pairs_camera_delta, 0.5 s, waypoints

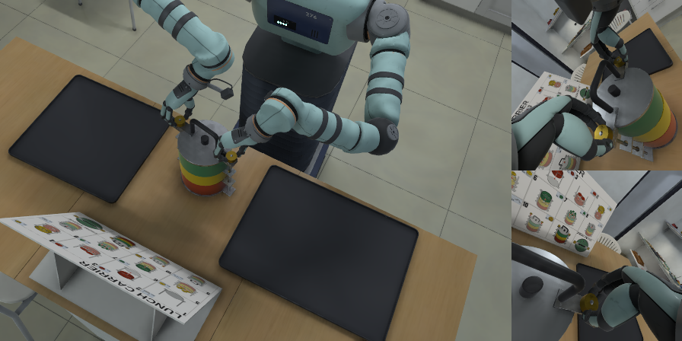R -187 -127 1138, -8 49 87, -90 34 -28, 19, tips 11 24 104, 20 57 105, 5 55 104. L -57 -37 1097, -9 49 87, 97 -14 17, 19, tips 14 -23 104, 21 -55 105, 5 -56 105. Base. Camera 1125, 8 -49 -87

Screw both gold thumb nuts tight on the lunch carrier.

R: position x=+0 y=+0 z=-1 rotation rx=+0.5 ry=-2.8 rz=-4.9 grip=+5 thumb thumb_x=+0 thumb_y=-1 thumb_z=+0 index index_x=+0 index_y=+2 index_z=+0 middle middle_x=+0 middle_y=+3 middle_z=+0 | L: position x=+0 y=-1 z=+0 rotation rx=+0.1 ry=-1.0 rz=-2.8 grip=+6 thumb thumb_x=-1 thumb_y=+3 thumb_z=+0 index index_x=+0 index_y=-4 index_z=+0 middle middle_x=+0 middle_y=-4 middle_z=+0 | base forward=+0 left=+0 turn_left=+0.0
